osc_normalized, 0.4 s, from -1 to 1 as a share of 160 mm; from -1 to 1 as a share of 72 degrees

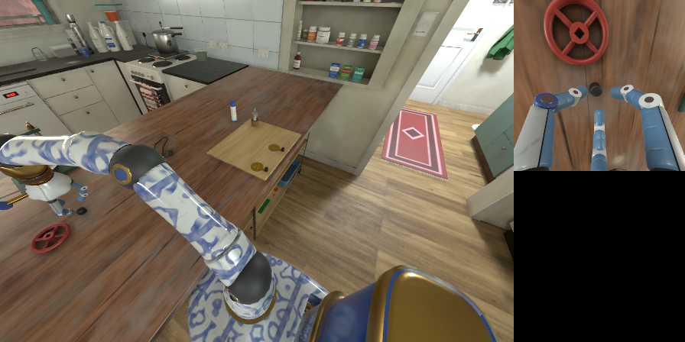R 686 139 60, 24 7 -97, 84 -51 18, 39, tips 0 -28 147, 23 13 146, -24 14 147. Base. Head -58 46. Camera -17 83 556, 37 -59 -72, -84 -53 0

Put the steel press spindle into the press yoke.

[-0.013, -0.046, 0.130, -0.003, -0.014, 0.004, 0.34, 0.000, -0.030, -0.001, 0.026, 0.018, 0.006, -0.026, 0.012, 0.000, 0.000, 0.000, 0.000, 0.000, 0.000]
